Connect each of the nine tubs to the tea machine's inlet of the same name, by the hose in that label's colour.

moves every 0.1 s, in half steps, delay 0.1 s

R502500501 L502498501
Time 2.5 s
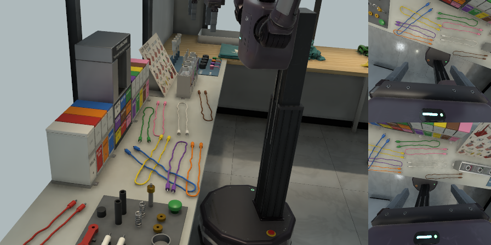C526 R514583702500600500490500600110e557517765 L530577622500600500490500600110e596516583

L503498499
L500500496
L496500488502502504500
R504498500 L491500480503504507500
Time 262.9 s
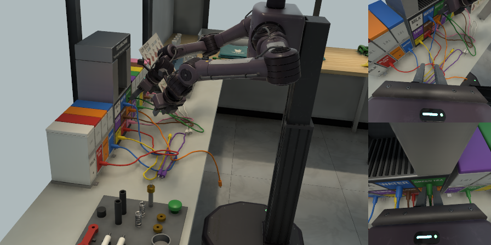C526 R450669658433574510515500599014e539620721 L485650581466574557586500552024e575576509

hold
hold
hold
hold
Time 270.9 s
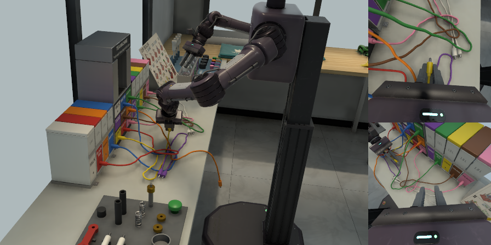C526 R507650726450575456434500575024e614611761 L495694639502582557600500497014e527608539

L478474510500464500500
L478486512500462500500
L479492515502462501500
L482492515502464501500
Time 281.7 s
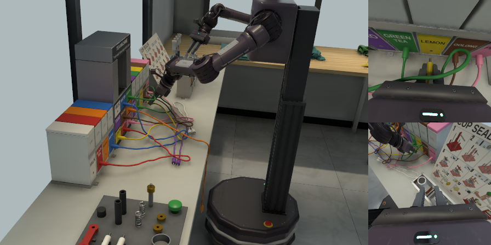C526 R517650789450574455434500575024e624611825 L466697713444582509515500599014e530622633

L477498502
L477496502
L477496502
L473498502501500503500
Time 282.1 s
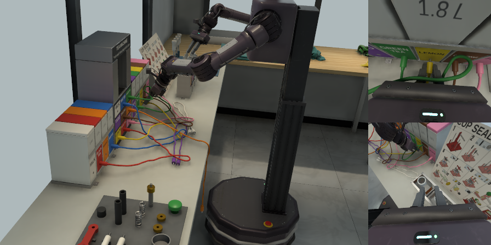C526 R517650789450574455434500575024e624611825 L461697714444583509516500599014e529622636

L467498503501498506500
L460498504502498508500
L466498502
hold
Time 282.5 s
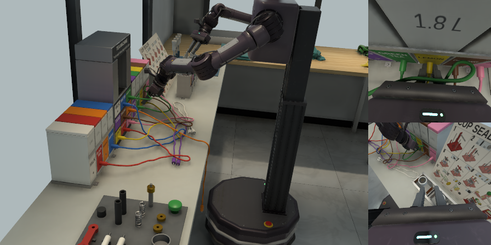C526 R518649789450574455434500575024e624611825 L458697715444582508516501599014e529621639

hold
hold
L486498501504498505500
L501498498503498502500e498496492
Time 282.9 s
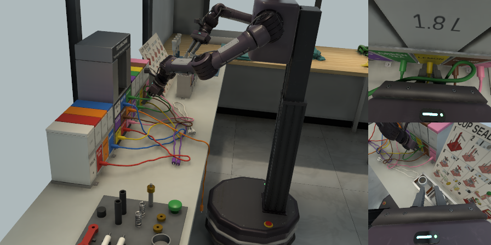C526 R518649789450574455434500575024e624611825 L458697715444582508516501599014e529621639

L504498498502498501500
L504498498
hold
hold
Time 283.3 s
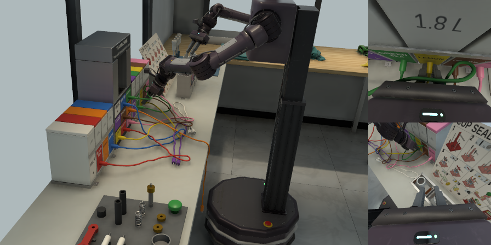C526 R516650789450574455434500575024e624611825 L458697715444582508515501599014e528621637

hold
hold
L506498499
L507498497
hold
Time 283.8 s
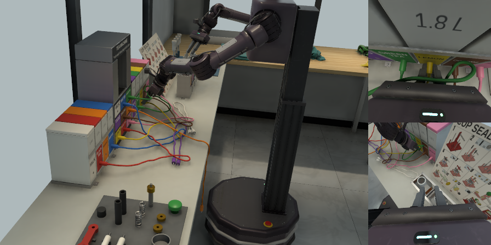C526 R517650789450574455434500575024e624611825 L458697715444582508515500599014e528621637

hold
hold
L507498497500500500510
hold
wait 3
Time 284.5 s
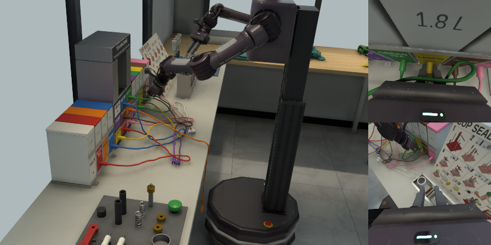C526 R517650789450574455434500575024e624611824 L459697715443582509515500599020e528621637

hold
hold
hold
hold
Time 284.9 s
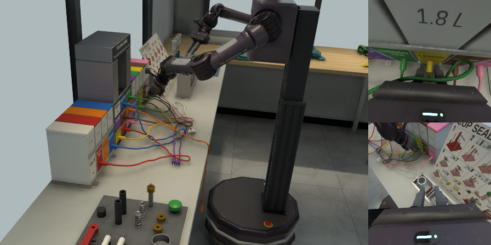C526 R517650789450574455434500575024e624611825 L459697714443582508515500599024e529621637

hold
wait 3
L499498497
hold
hold
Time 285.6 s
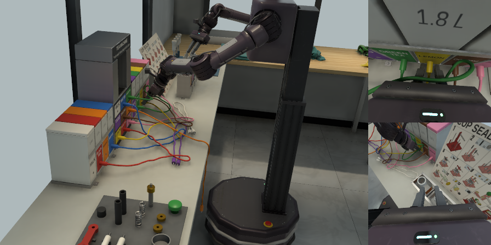C526 R517650789450574455434500575024e624611825 L459697714444582508515500599024e528621637

hold
L512484496
L525468494
L539444491500502500500
L548422490500504500500
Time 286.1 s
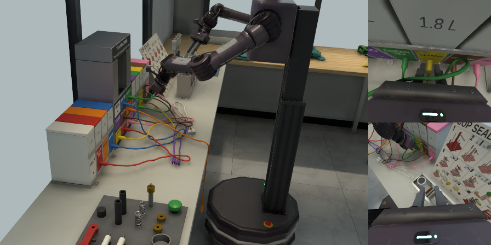C526 R517650789450574455434500575024e624611825 L461694714443582508515500599024e529621635

L546408491500506500500e503496476
L543402491500510500500e498494487
L538400488500512500500e496494491
L537404478499514502500e497490486
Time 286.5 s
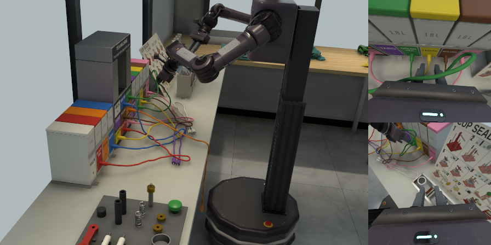C526 R517650789450574455434500575024e624611825 L471675713444582512520500598024e530621628

L536416457499522502500e499470452
L535434432501528503500e509446409
L531458411501532503500e535448378
L529478403502534504500e567458372
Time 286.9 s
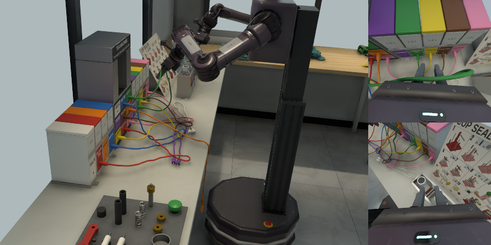C526 R517650789450574455434500575024e624611825 L479657704445581521536501593024e531614617

L529488400503534502500e589458371
L527488399502532504500e598444382
L526490401504532505500
L526490401505532503500
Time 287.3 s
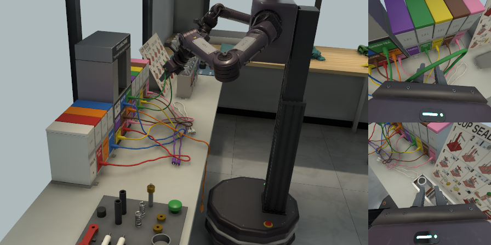C526 R517650789450574455434500575024e624611825 L485654682449579535557501582024e549604589

L527488399505530503500
L527486399504530505500
L528488402502530504500
L524490407503528502500
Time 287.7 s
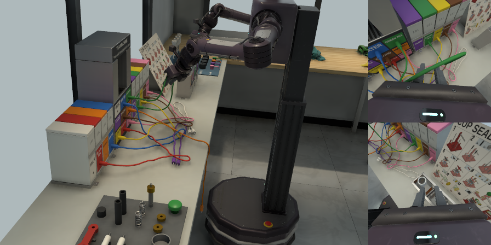C526 R517650789450574455434500575024e624611825 L490651661457576549575500566024e572584574

L519492427503522502500
L513494452503514502500
L507498476
L504500493500502500500
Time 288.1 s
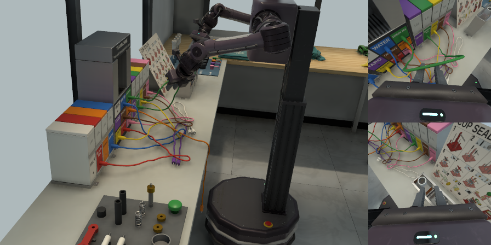C526 R517650789450574455434500575024e624611825 L494649645464574557585501553024e583571573

hold
hold
hold
hold
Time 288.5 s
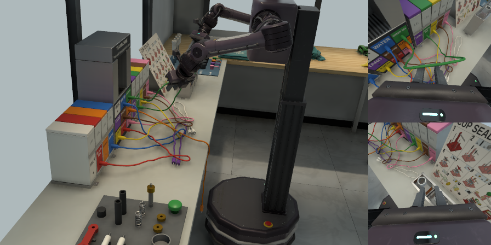C526 R517650789450574456434500575024e624611825 L495650644465574557585501552024e583571573

L503498502
L503500502
hold
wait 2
L506504518
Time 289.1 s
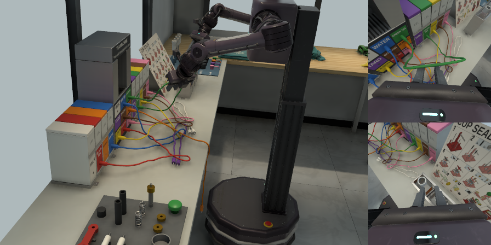C526 R517650789450574456434500575024e624611825 L495650644465574557585501552024e583571573

L512512538
L518522565
L524530587501500498500
L526532598
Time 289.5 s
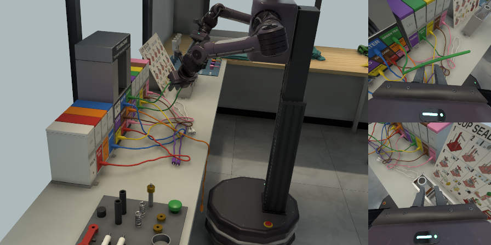C526 R517650789450574456434500575024e624611825 L497654655465574557585500552024e580575573

L527534601
L528538599498500499500
L527542597497500498500
L524548590495500497500e439584542
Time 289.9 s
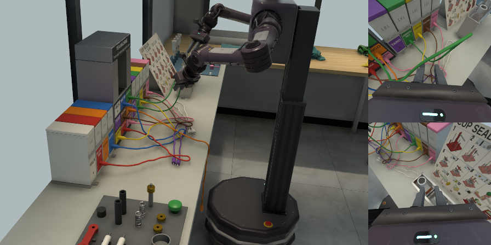C526 R517650789450574456434500575024e624611825 L503662677466575557585499552024e569590576

L524556587493500496500
L522564582490500496500
L524572576488500493500
L527578571485500491500
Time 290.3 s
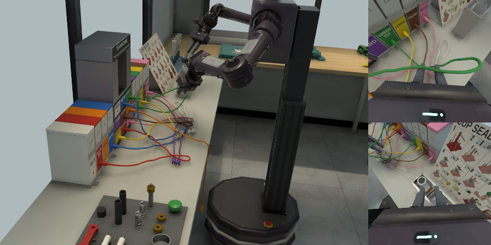C526 R517650789450574456434500575024e624611825 L507676696468579552585500552024e557609587

L532578562481498488500
L546566533476496485500
L560544502474496484500
L569506468481496488500e493502507
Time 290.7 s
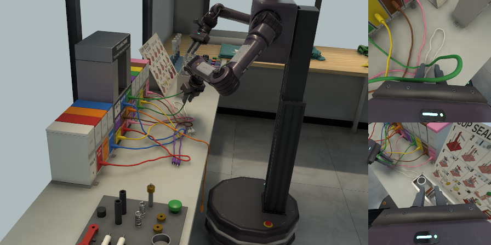C526 R517650789450574455434500575024e624611825 L516691707476589538584499553024e548624603

L571474445e513480468
L553466448500498500500e521474454
L534474464503500502500
L517484484
